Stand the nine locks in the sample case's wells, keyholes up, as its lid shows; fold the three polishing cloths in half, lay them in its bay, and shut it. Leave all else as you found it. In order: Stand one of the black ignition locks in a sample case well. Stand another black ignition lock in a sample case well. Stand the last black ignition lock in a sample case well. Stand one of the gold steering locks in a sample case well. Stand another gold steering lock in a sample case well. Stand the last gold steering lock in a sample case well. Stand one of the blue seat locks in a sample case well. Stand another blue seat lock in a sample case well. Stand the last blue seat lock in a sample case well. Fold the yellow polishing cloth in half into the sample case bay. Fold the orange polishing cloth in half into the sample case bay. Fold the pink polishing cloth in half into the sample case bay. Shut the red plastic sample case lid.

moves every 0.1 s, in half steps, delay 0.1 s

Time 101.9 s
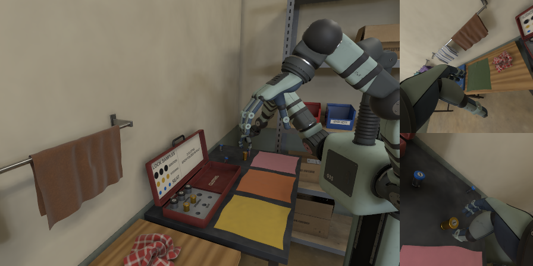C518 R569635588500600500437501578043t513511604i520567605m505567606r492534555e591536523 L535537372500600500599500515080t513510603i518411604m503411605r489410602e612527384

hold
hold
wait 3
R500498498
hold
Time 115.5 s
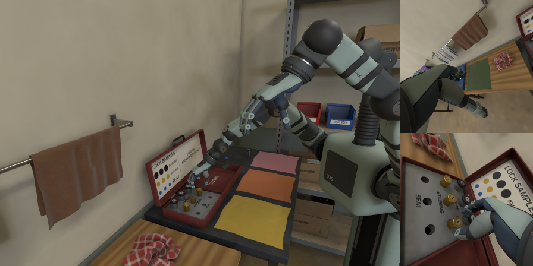C518 R496635481496600499403496477038t512514604i520564606m505564606r492534555e575545474 L535537371500600500599500515080t513510603i518411604m503411605r489410602e612527384

R527464555500516500500
R537484579500522498500
R541492590500524498500
R543494593500526498500
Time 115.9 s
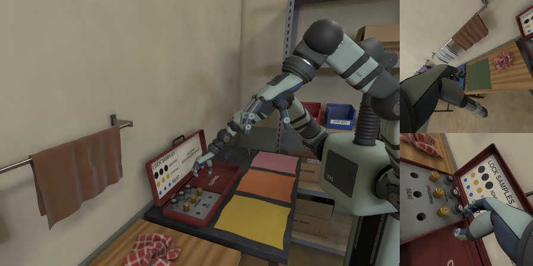C518 R502628492497600500401497488038t512514604i520564606m505564606r492534555e580539478 L535537371500600500599500515080t513510603i518411604m503411605r489410602e612527384

R543494591500526498500e506488523
R541492590500524500500e506490525
R541492590500524500500
R543494591500526498500
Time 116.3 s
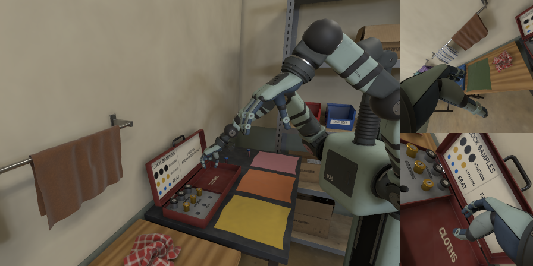C518 R511626513497600500400497508038t512514604i520564606m505564606r492534555e583535484 L535537371500600500599500515080t513510603i518411604m503411605r489410602e612527384

R543494593500526498500
R543494591500526498500
R543492591500526498500
R541492590500524498500
